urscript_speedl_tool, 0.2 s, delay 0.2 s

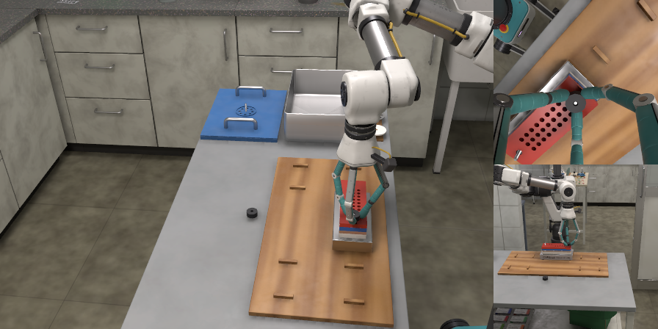R 195 790 970, 0 100 0, -100 0 -10, 20, tips 0 -16 199, 15 6 199, -14 10 199. Camera 889, -2 56 83, 100 4 0

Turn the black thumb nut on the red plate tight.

speedl(in_tool([-0.009, 0.013, -0.055, 0.00, 0.01, -0.09]), a=5)
rq_move(218)
set_thumb([0.000, -0.011, 0.001])
set_index([0.007, 0.008, 0.002])
set_middle([-0.007, 0.007, 0.001])
